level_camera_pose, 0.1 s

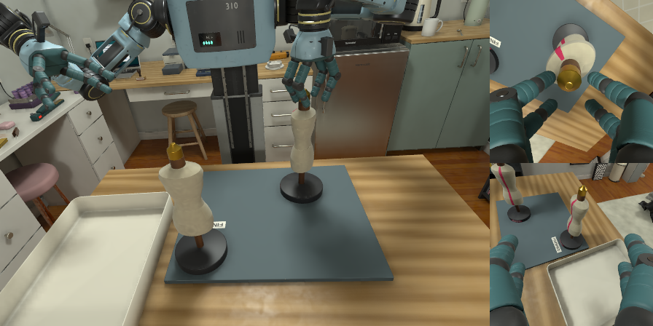R -351 165 552, 74 52 -43, -43 -13 -89, 112, tips 19 -66 131, 19 66 131, -19 66 131, -19 -66 131. L 123 233 580, 0 100 0, 89 0 46, 34, tips 18 25 131, 19 -25 132, -19 -25 131, -19 25 131. Base. Camera 1322, -5 56 82, 100 9 0
R412541388574552457457487411112t500500500i500500500m500500500r500500500 L531558395500600500589500546034t500500500i500500500m500500500r500500500 B500500500

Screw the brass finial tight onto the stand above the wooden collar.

L532558397500600500548500588033
